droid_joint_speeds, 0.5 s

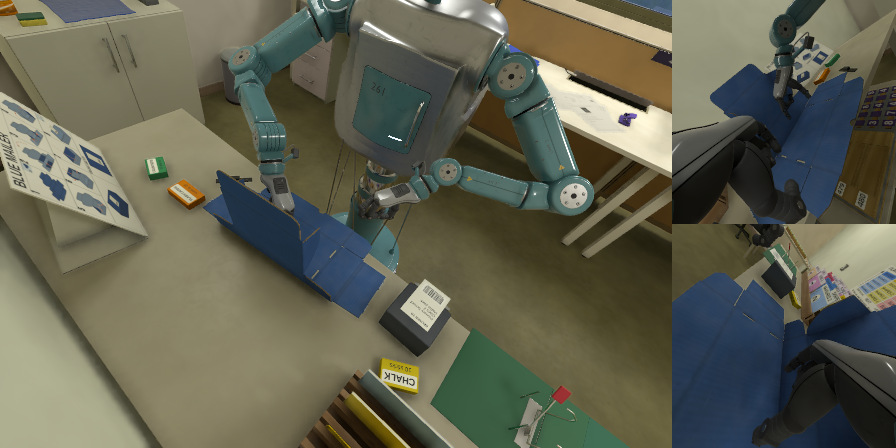R joints 56 34 -72 96 50 -49 -8, 503 -78 67, 19 -9 -98, 43 90 0, 59, tips 15 -4 124, 15 97 126, 6 43 74. L joints 23 58 -62 139 1 -51 50, 347 125 102, 23 -15 -96, -79 55 -27, 29, tips 16 -17 107, 16 -77 107, 6 -44 75. Torso joints 333. Base. Camera 902 276 728, -58 -27 -77, -56 81 15

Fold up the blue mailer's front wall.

[-0.05, -0.29, -0.07, -0.54, 0.06, 0.22, -0.27, 0.35, 0.000, -0.004, 0.000, 0.000, 0.004, 0.000, 0.000, 0.000, 0.000, -0.24, -0.24, 0.01, -0.11, -0.49, 0.06, 0.12, 0.70, 0.000, 0.000, 0.000, 0.000, 0.000, 0.000, 0.000, 0.000, 0.000, 0.000, 0.000, 0.000, 0.000]
